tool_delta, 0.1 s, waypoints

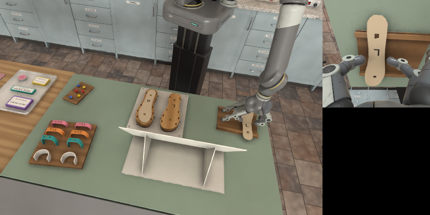R 475 813 651, 0 100 0, -97 0 24, 53, tips 0 -39 162, 30 124 157, 0 37 164, -30 125 157. Base. Camera 847, 4 75 66, 100 -6 0

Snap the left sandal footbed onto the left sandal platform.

R499501515499500500500t500500500i500500500m500500500r500500500 B500500500
